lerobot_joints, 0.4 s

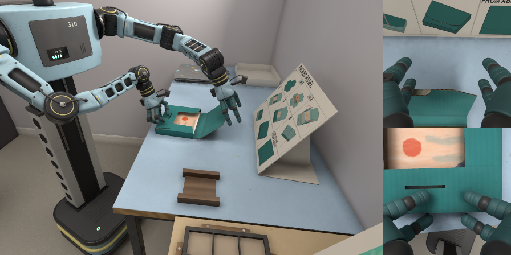R joints 41 -13 -77 81 16 -89 151, 390 180 20, 39 14 -91, 33 -94 0, 39, tips 19 -28 112, 19 27 112, -19 27 111, -19 -27 112. L joints 75 34 -78 67 -126 72 -33, 678 263 113, 44 17 -88, 35 -94 0, 102, tips 19 59 131, 19 -59 131, -19 -58 131, -19 59 131. Torso joints 752. Base. Camera 910 -458 532, -42 72 -56, 85 52 3
{"right_j1.pos": 40.6, "right_j2.pos": -12.7, "right_j3.pos": -77.2, "right_j4.pos": 81.0, "right_j5.pos": 15.5, "right_j6.pos": -89.3, "right_j7.pos": 151.0, "right_grip.pos": 35, "right_thumb_x.pos": 19.4, "right_thumb_y.pos": -28.2, "right_thumb_z.pos": 112.4, "right_index_x.pos": 18.6, "right_index_y.pos": 27.4, "right_index_z.pos": 111.7, "right_middle_x.pos": -18.6, "right_middle_y.pos": 26.9, "right_middle_z.pos": 111.2, "right_ring_x.pos": -18.6, "right_ring_y.pos": -27.2, "right_ring_z.pos": 111.5, "left_j1.pos": 75.1, "left_j2.pos": 33.7, "left_j3.pos": -78.2, "left_j4.pos": 67.2, "left_j5.pos": -126.3, "left_j6.pos": 72.0, "left_j7.pos": -32.9, "left_grip.pos": 91, "left_thumb_x.pos": 18.5, "left_thumb_y.pos": 58.9, "left_thumb_z.pos": 130.8, "left_index_x.pos": 18.6, "left_index_y.pos": -59.2, "left_index_z.pos": 131.0, "left_middle_x.pos": -18.6, "left_middle_y.pos": -58.3, "left_middle_z.pos": 131.1, "left_ring_x.pos": -18.6, "left_ring_y.pos": 59.3, "left_ring_z.pos": 131.1, "t1.pos": 752.4, "forward.pos": 0.0, "left.pos": 0.0, "turn_left.pos": 0.0}

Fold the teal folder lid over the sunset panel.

{"right_j1.pos": 40.4, "right_j2.pos": -12.7, "right_j3.pos": -77.2, "right_j4.pos": 80.3, "right_j5.pos": 15.8, "right_j6.pos": -88.8, "right_j7.pos": 150.7, "right_grip.pos": 38, "right_thumb_x.pos": 18.5, "right_thumb_y.pos": -29.6, "right_thumb_z.pos": 113.2, "right_index_x.pos": 18.6, "right_index_y.pos": 29.9, "right_index_z.pos": 113.6, "right_middle_x.pos": -18.6, "right_middle_y.pos": 26.9, "right_middle_z.pos": 111.1, "right_ring_x.pos": -18.6, "right_ring_y.pos": -27.7, "right_ring_z.pos": 111.4, "left_j1.pos": 76.3, "left_j2.pos": 41.1, "left_j3.pos": -76.8, "left_j4.pos": 85.4, "left_j5.pos": -124.4, "left_j6.pos": 81.1, "left_j7.pos": -25.4, "left_grip.pos": 91, "left_thumb_x.pos": 18.5, "left_thumb_y.pos": 58.9, "left_thumb_z.pos": 130.8, "left_index_x.pos": 18.6, "left_index_y.pos": -59.1, "left_index_z.pos": 131.1, "left_middle_x.pos": -18.6, "left_middle_y.pos": -59.3, "left_middle_z.pos": 131.2, "left_ring_x.pos": -18.6, "left_ring_y.pos": 59.2, "left_ring_z.pos": 131.2, "t1.pos": 752.0, "forward.pos": 0.0, "left.pos": 0.0, "turn_left.pos": 0.0}
